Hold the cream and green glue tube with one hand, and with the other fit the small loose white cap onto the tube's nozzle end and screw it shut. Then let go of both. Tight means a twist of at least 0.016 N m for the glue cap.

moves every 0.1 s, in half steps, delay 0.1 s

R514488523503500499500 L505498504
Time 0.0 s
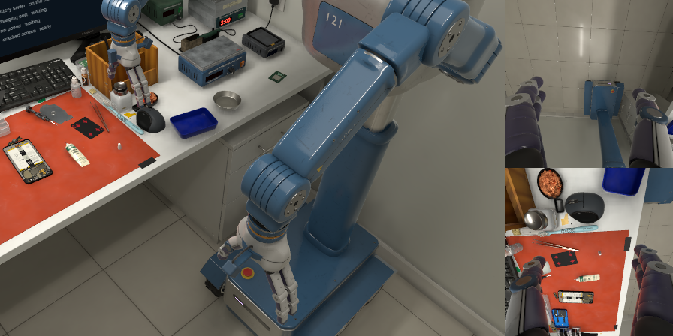C545 R438719531500600500571500430126t500425646i512574647m488574647e481628598 L521682363500600500428500570126t500575645i512426647m488426647e575584418

R514488525503498499500
R500488517500492504500
R474490526501482513500
R447492528502468522500
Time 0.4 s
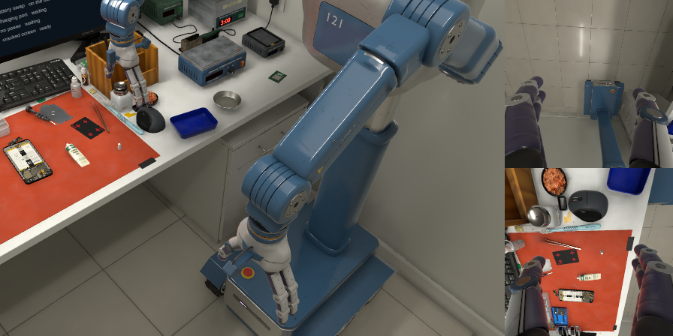C545 R436719532497600502574504433126t500425646i512574647m488574647e478616592 L521682362500600500428500570126t500575645i512426647m488426647e575584418

R424492521505454530500
R405490506508436538500
R391486482515414543500
R385480453522390548500
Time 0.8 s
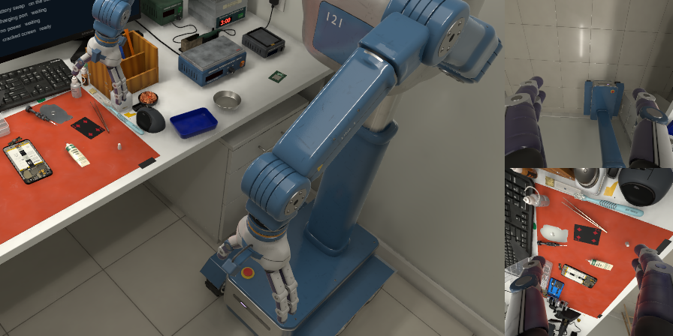C545 R415719531473596500591526468126t500425646i512574647m488574647e474609583 L521682362500600500428500570126t500575645i512426647m488426647e575584418

R398478426528372548500
R418480409535356547500
R445484402542346545500
R469488407548342546500
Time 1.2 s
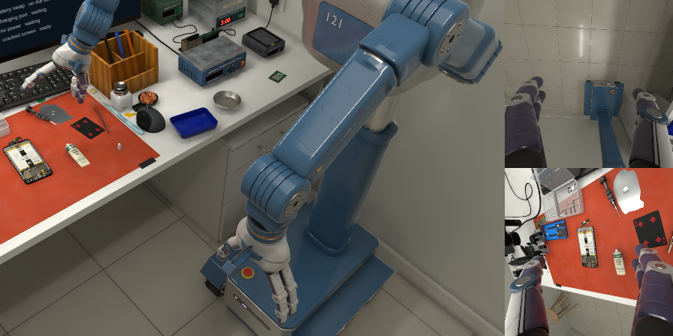C545 R393716513451585480562550560126t500425646i512574647m488574647e468603561 L521682362500600500428500570126t500575645i512426647m488426647e575584418

R490492418553340545500
R510500437556342542500
R527512459558346537500
R537522483561352531500
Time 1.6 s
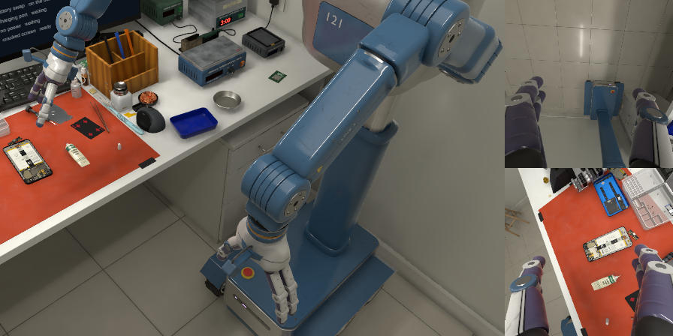C545 R391716495463583459450519584126t500425646i512574647m488574647e465605548 L521682362500600500428500570126t500575645i512426647m488426647e575584418

R540528503559362524500
R538526524556372516500
R534522538553384508500
R527516545548400504500
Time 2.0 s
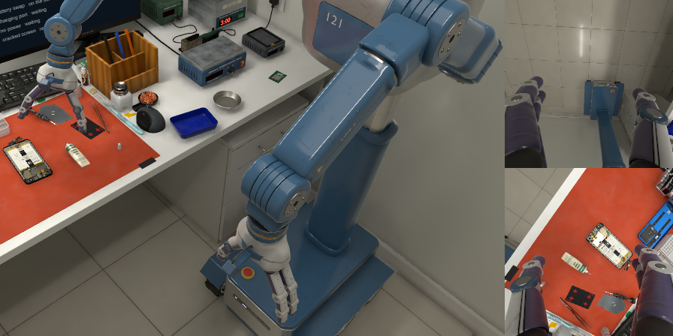C545 R400722496487595472401486498126t500425646i512574647m488574647e465609539 L521682362500600500428500570126t500575645i512426647m488426647e575584418

R517510548542416502500
R513504547537434500500
R509500541531450498500
R507496531522468498500
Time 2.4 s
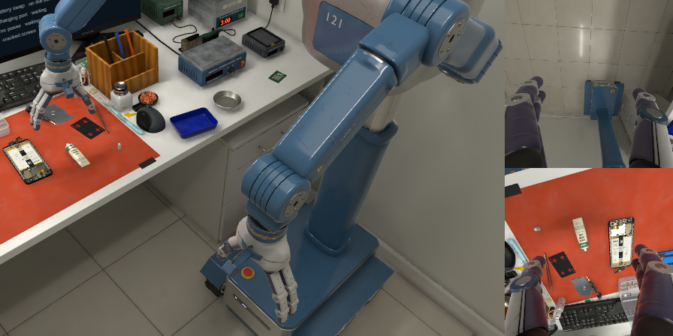C545 R403726504497600496421495439126t500425646i512574647m488574647e465612533 L521682362500600500428500570126t500575645i512426647m488426647e575584418

R504494521512482498500
hold
hold
hold
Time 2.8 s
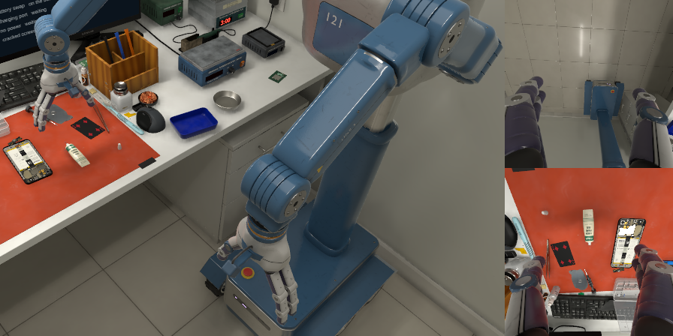C545 R403726507499600502429501429126t500425646i512574647m488574647e465613531 L521682362500600500428500570126t500575645i512426647m488426647e575584418

hold
R507494509
hold
R506494511
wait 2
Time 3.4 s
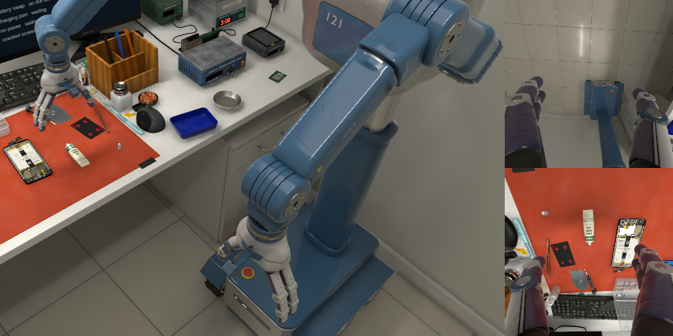C545 R403725507499600502429501430126t500425646i512574647m488574647e465613531 L521682362500600500428500570126t500575645i512426647m488426647e575584418

hold
hold
hold
hold
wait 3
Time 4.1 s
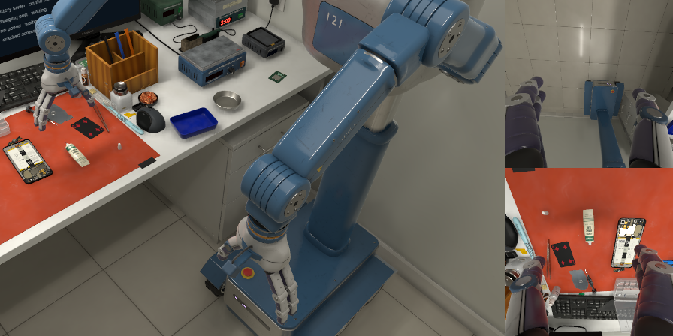C545 R403725507499600502429501430126t500425646i512574647m488574647e465613531 L521682362500600500428500570126t500575645i512426647m488426647e575584418

hold
hold
Rt500502500i500498500m500498500 L496512526510500506500t500498500i500503500m500503500
Rt500512500i500488500m500488500 L485528548524500516500t500488500i500512500m500512500
L477542566534500522500t500488500i500512500m500512500
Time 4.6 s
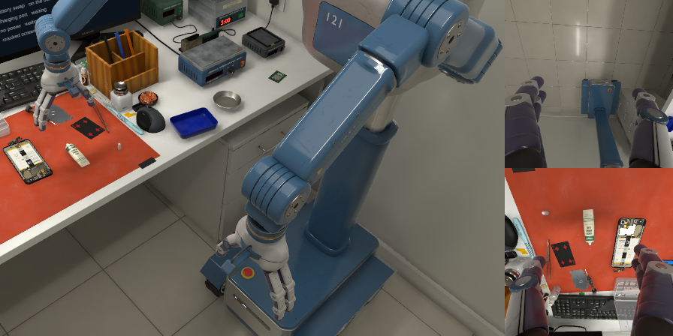C545 R403725507499600502429501430126t500427646i512572647m488572647e465613531 L520684366497600505428494570126t500574646i512428647m488428647e575585418

Rt500510499i500489499m500489499 L472550579541500527500t500490500i500511500m500511500
Rt500507499i500490499m500490499 L468554584544500529500t500493500i500511500m500511500
Rt500506500i500489500m500489500 L465554585545500531500t500494500i500511500m500511500
Rt500506500i500488500m500488500 L467554586545500531500t500494500i500511500m500511500
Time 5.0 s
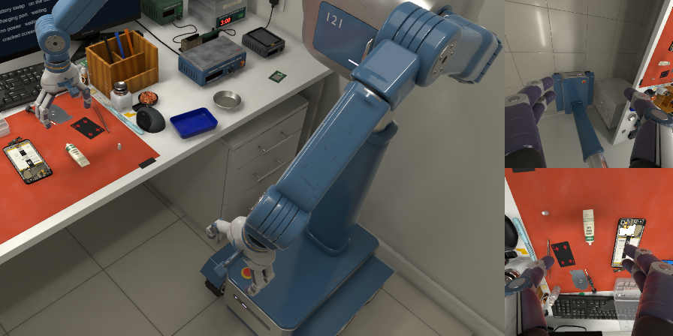C545 R403725507499600502429500430099t500440645i512557646m488556646e465613531 L512695382479592534433461563099t500560646i512444647m488444647e574591414

Rt500506500i500487498m500487498 L467556586545500531500t500494500i500511500m500511500
Rt500507500i500488494m500488494 L466558588545500531500t500493500i500511500m500511500
Rt500508500i500487488m500487488 L466558588545500531500t500492500i500511500m500511500
Rt500509499i500488486m500488486 L468558590546500530500t500491500i500512500m500512500
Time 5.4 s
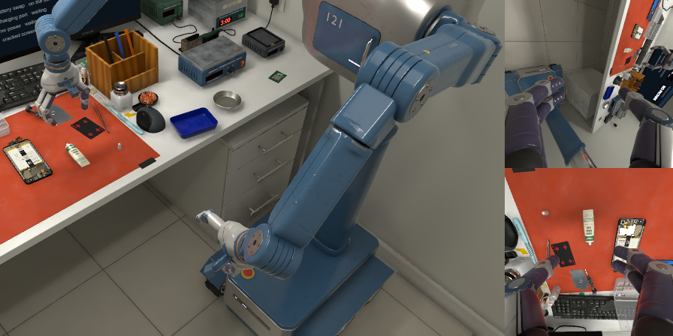C545 R403725507499600502429500430076t500448646i512540643m488540643e465613531 L504707401461569561445430545078t500552646i512457647m488457647e570605411

Rt500509496i500489490m500489490 L471556592544500529500t500491500i500512500m500512500
Rt500510492i500497495m500497495 L479552584541500526500t500491500i500512500m500512500
Rt500510489i500497499m500498499 L487544575537498521500t500492500i500512500m500512500
Rt500512488i500498500m500498500 L496532563529498514500t500489500i500506500m500506500
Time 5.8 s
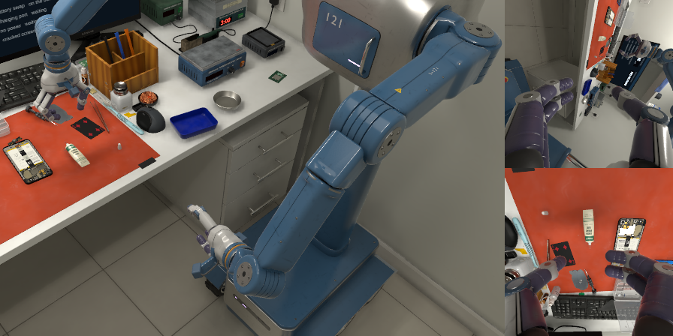C545 R403725507499600502429500430052t500460640i512529631m488529631e465613531 L496718418452539578460411520054t500542646i512471647m488471647e566629411

Rt500510491 L502520548520498508500t500488500i500505500m500505500
Rt500503500i500498499m500498499 L509510532511498505500t500488500
Rt500501503i500494498m500494498 Lt500497499i500504499m500504499
Rt500498500i500499500m500499500 Lt500491497i500508498m500508498
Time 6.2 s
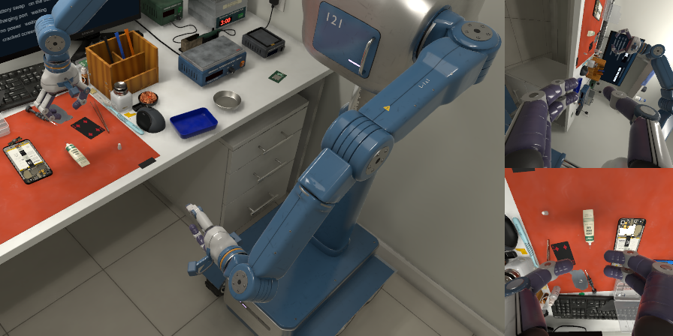C545 R403725507499600502429500430040t500470632i512527630m488527630e465613531 L494721424449527581467406511035t500529646i512477647m488477647e566642414

Rt500501497i500501501m500501501 L517502516t500496500i500499500m500499500
Li500498500m500498500
Rt500502498 Lt500500501i500496501m500496501
hold
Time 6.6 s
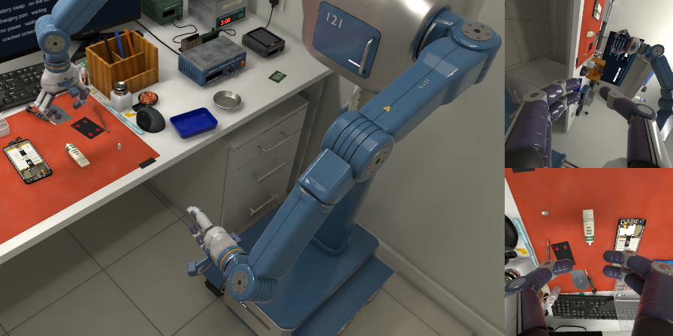C545 R403725507499600502429501430039t500470630i512526631m488527631e465613531 L493722423448527581467406511029t500524646i512478646m488478646e566643414

hold
Rt500501500 L518500518
hold
hold
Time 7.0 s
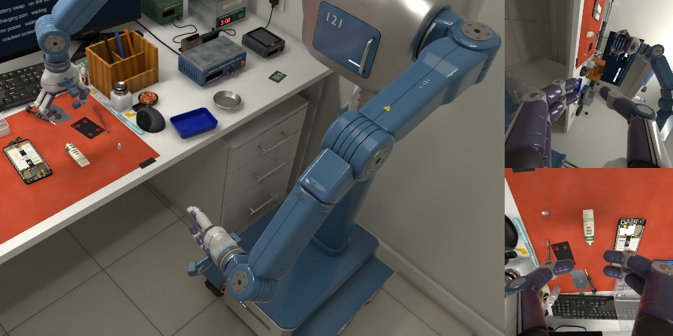C545 R403725507499600502429501430038t500471629i512527631m488527631e465613531 L493721423448527581467406511030t500524646i512477647m488477647e566643414

hold
R507498509 L518506518
R507510509e502560468 L518516518e511574509
R505528509e502576468 L519532516e513590510
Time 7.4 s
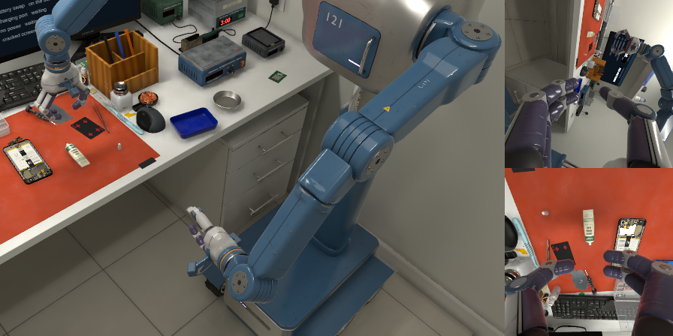C545 R403726507499600502429500430038t500472629i512527631m488527631e465613531 L493722423448527581467406511030t500524646i512477647m488477647e566643414

R505542509e503590467 L514544514e516608513
R503538508e502586468 L514542514e514604512
R503530508e503580471 L517536518e513592510
R505528509e502578473 L517532516e513588510
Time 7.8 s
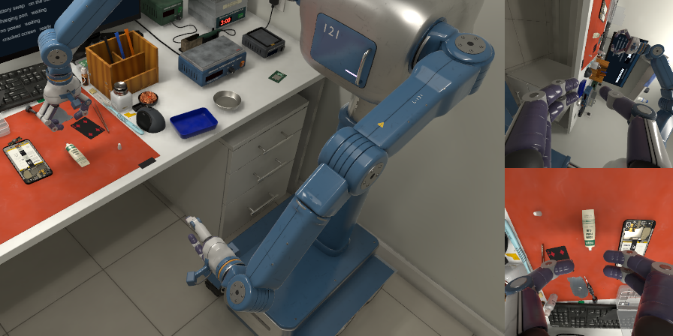C545 R403735507499600502429501430038t500472629i512527631m488527631e465621530 L493731423449527581467406510030t500524646i512477647m488477647e567653415

R506530511e502578473 L517534516e513590510
R504530510e502580473 L517534516e511590509
R505530509e502578473 L516532515503500499500e511586509
R505522509e502570475 L516524515e507572505
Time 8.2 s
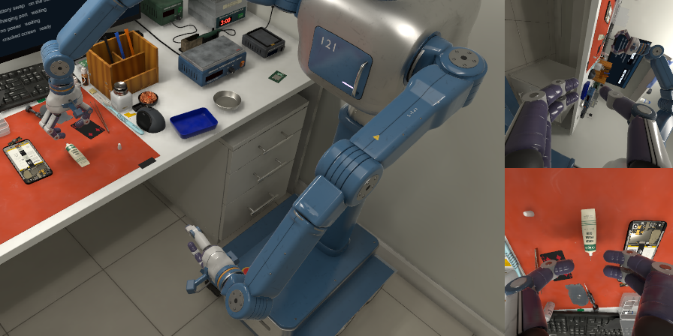C545 R403743507498600502429500430038t500472629i512527631m488527631e465629530 L493739423448527581467406510030t500524646i512477647m488477647e567661415

L516510515
hold
hold
hold
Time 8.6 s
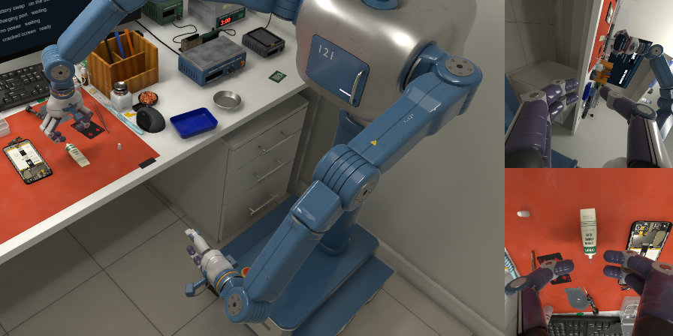C545 R403745507499600502429500430038t500472629i512527631m488527631e465633531 L493741423448527581468406511030t500524646i512477647m488477647e566663414

hold
R504512506
R503526508502500501500
R503542508
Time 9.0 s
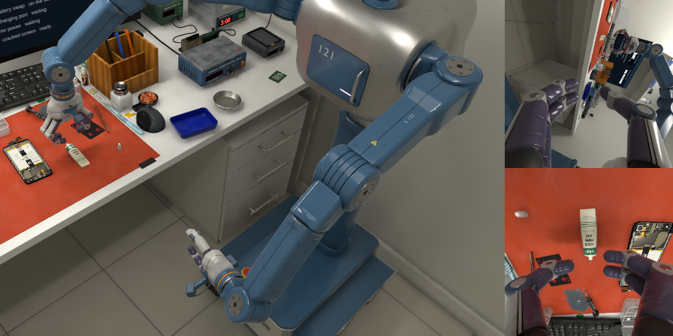C545 R403748507499600502429501430038t500472629i512527631m488527631e465634530 L493741423448527581468406510030t500524646i512477647m488477647e566663414

R503550508501500503500
R506548507
R506538507
R508528507500500500500
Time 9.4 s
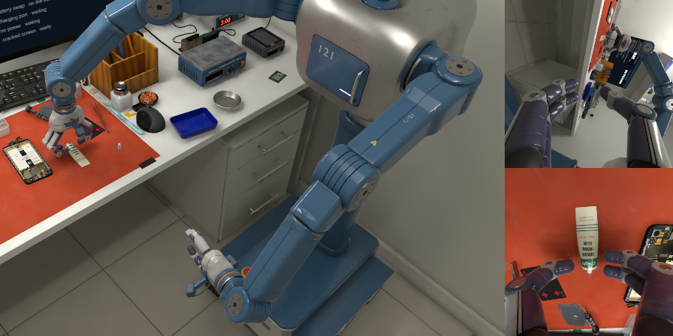C545 R403759507498600503429501429038t500472629i512527631m488527631e465644527 L493741423448527581468406511030t500524646i512477647m488477647e566663414

R508514507
R507504509
R509500510
hold
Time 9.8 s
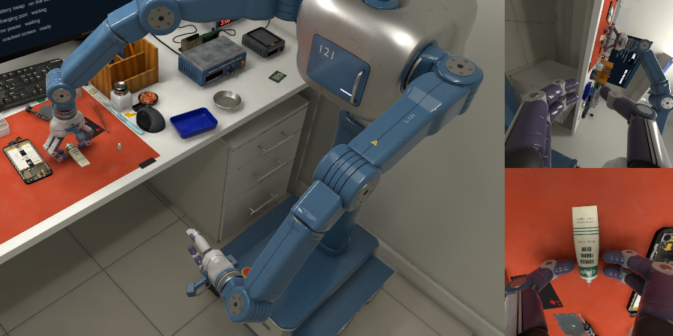C545 R403762506498600502430500429037t500472629i512526630m488526630e466650526 L494741423448527581468406510030t500524646i512477647m488477647e566663414

Ri500502501
hold
hold
R511500509t500505500i500496501m500495500
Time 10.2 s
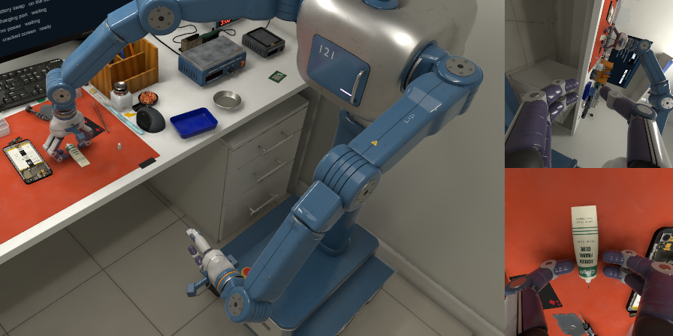C545 R402762506498600502430500429037t500472629i512526630m488526630e466650526 L494741423448527581468406510030t500524646i512477647m488477647e566663414

R510500506
Ri500496501m500495500
Rt500503500i500496500m500495500
R513500510502500501500i500496500m500495500
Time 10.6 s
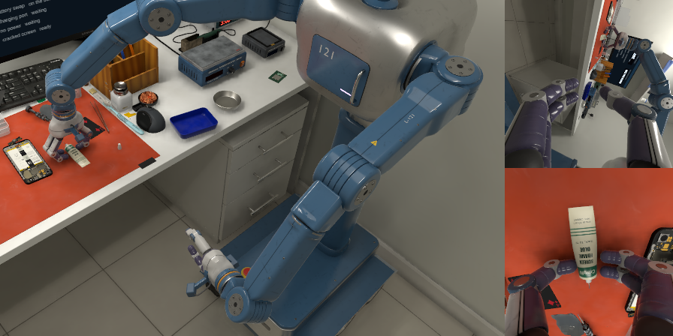C545 R402762506498600502430500429029t500476629i512522630m488522630e466650525 L493741423448527581468406510030t500524646i512477647m488477647e566663414

Rt500498500m500495500
Ri500496501m500495500
Ri500496501m500501500
Ri500496501m500501500
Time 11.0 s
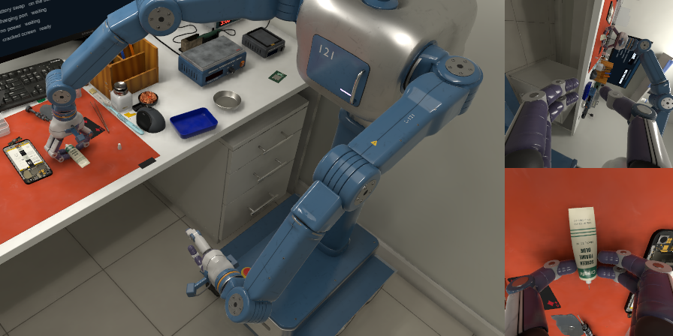C545 R402762505498600502430500429026t500475629i512519630m488517630e466650525 L493741423448527581468406510030t500524646i512477647m488477647e566663414

Rt500502501i500500501m500499500
R512496513t500504500i500499500m500497499
R512494513t500506499i500498499m500495499
R510490513i500497499
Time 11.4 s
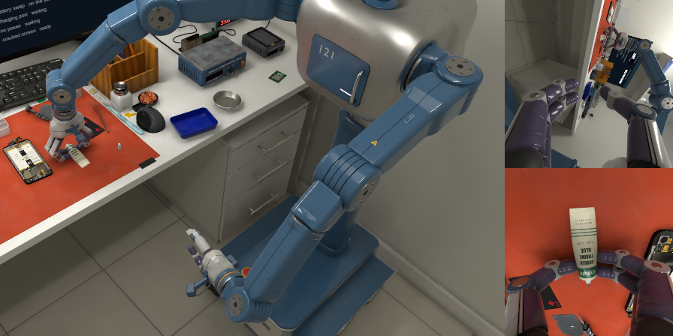C545 R403762506498600502430500429024t500477629i512518630m488517630e466650525 L493741423448527581468406510030t500524646i512477647m488477647e566663414

R509482510t500505499i500496499m500495499
R506474507
R505470509m500495498
R507476509t500505498
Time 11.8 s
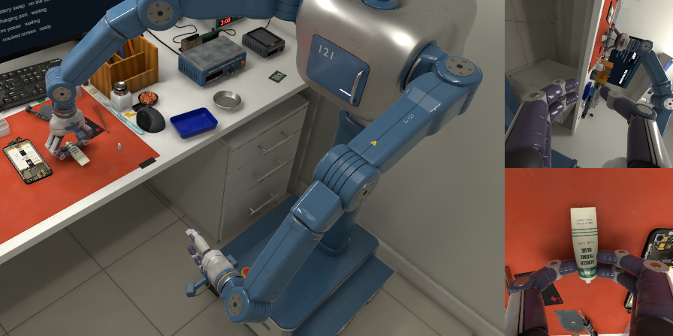C545 R403759506498600503430500429022t500478629i512518630m488516631e466647526 L493741423448527581468406510030t500524646i512477647m488477647e566663414

R505482509
hold
R507492509
hold
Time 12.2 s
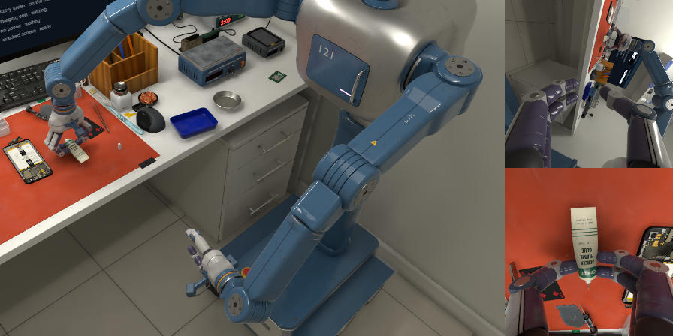C545 R403757506498600503430500429022t500478629i512518630m488516631e465644526 L493741423448527581468406510030t500524646i512477647m488477647e566663414

hold
R506474507
R509452504500500500500
R523438492499494497500
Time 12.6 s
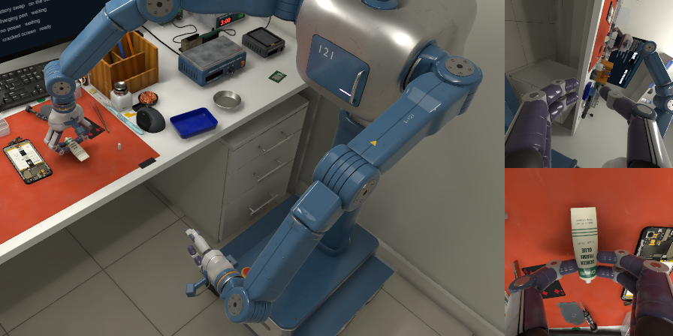C545 R403754505498600502430500429022t500478629i512518630m488516631e465643527 L493741423448527581468406510030t500524646i512477647m488477647e566663414

R540430477498490495500
R552430463497486492500 L516498515
R560432453497484492500
R568438444496480490500
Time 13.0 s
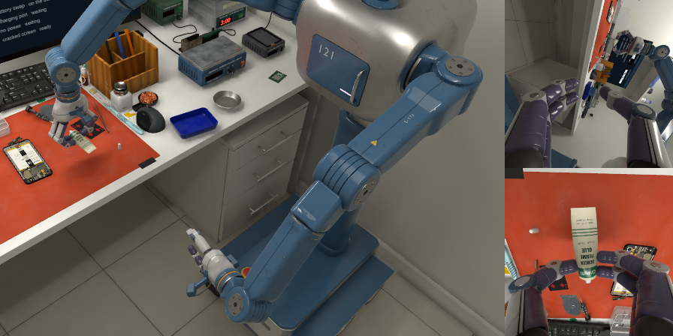C545 R411740498502600499437501422022t500478629i512518630m488516631e467628529 L494741423448527581468406510030t500524646i512477647m488477647e566663414

R571452442494478489500
R575464438492476488500
R577474432492474488500
R581486429492472488500
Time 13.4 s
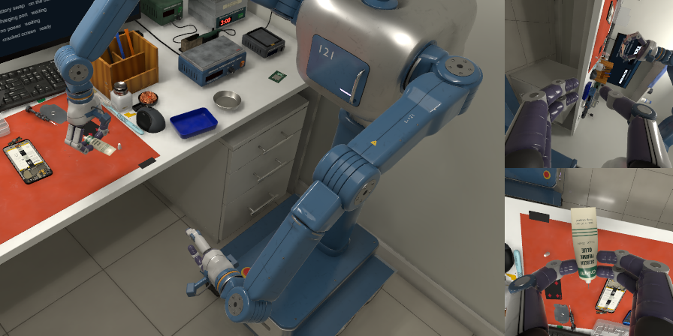C545 R426731483510599495452501412022t500478629i512518630m488516631e471616524 L493741423448527581468406510030t500524646i512477647m488477647e566663414

R581494427492472488500
R580500427490472487500
R579502428490472487500
R581504427488472487500
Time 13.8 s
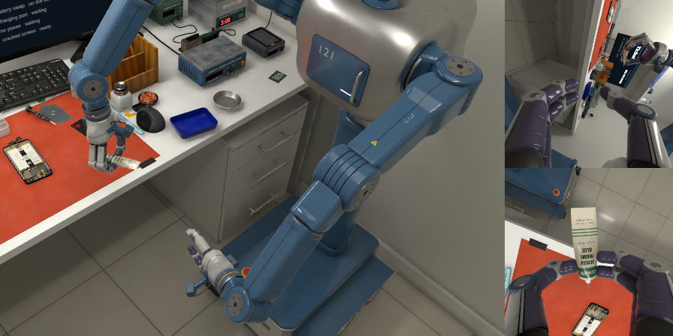C545 R443730467519598493471499404022t500478629i512518630m488516631e478613513 L493741423448527581468406510030t500524646i512477647m488477647e566663414

R582510425488474487500
R579524428487474488500
R578538430489474489500
R571552436490478487500
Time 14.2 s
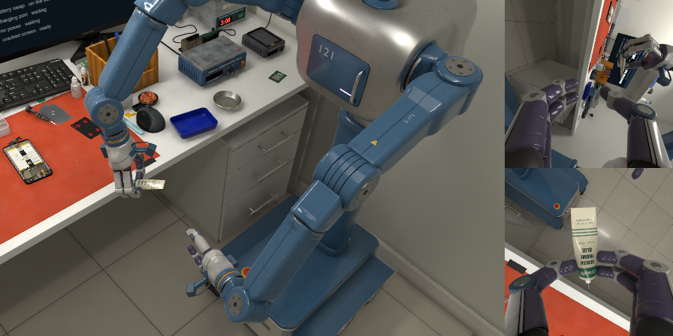C545 R460734451529595491490494401022t500478629i512518630m488516631e485615499 L493741423448527581468406511030t500524646i512477647m488477647e566663414

R568560439490480487500
R562558448491484490500
R554550457492488493500
R541538469494494493500
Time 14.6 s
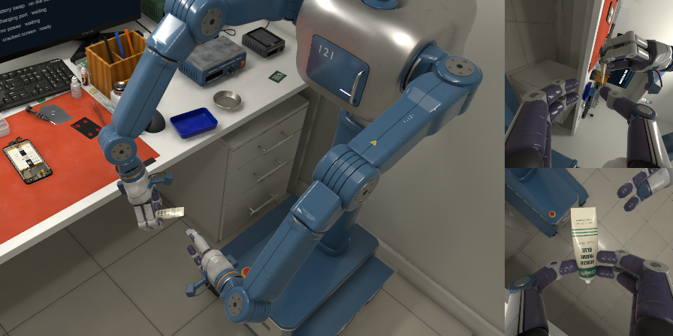C545 R472746439537592491503489401022t500478629i512518630m488516631e490628488 L493741423448527581468406511030t500524646i512477647m488477647e566663414

R532528481495496496500
R520514489
R513506495498500499500
hold
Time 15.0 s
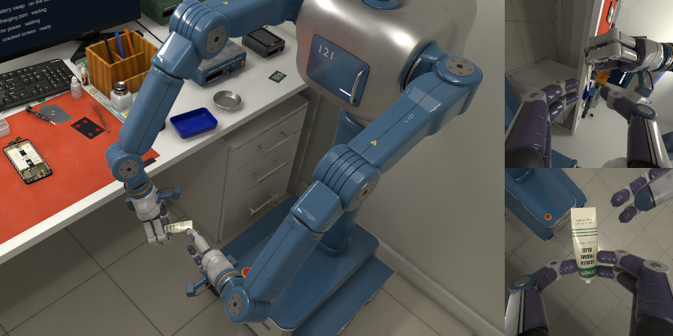C545 R477751434540591491506488401022t500478629i512518630m488516631e493636484 L493741423448527581468406511030t500524646i512477647m488477647e566663414

hold
hold
L510502523
L504508534
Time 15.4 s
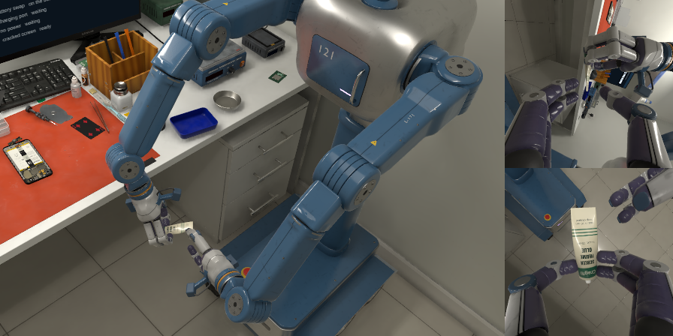C545 R478752434540591491506487401022t500478629i512518630m488516631e493636484 L493741423448527581468406510030t500524646i512477647m488477647e566663414

L495512543
L493512549
L493510549503498499500
L493506543
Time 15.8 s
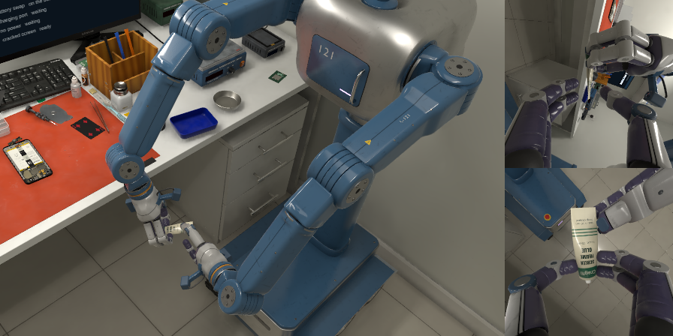C545 R478752434540591491506487401022t500478629i512518630m488516631e493636484 L489744430449526582467406510030t500524646i512477647m488477647e564666418

L500504532
L505500524
hold
L514496514
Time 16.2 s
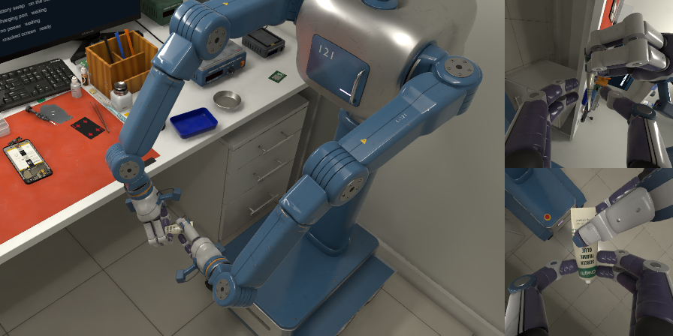C545 R478752434540591491506487401022t500478629i512518630m488516631e493636484 L487746434448526581468406510030t500524646i512477647m488477647e563668420

hold
hold
Lt500495500i500505500m500505500
hold
Lt500495500i500505500m500505500
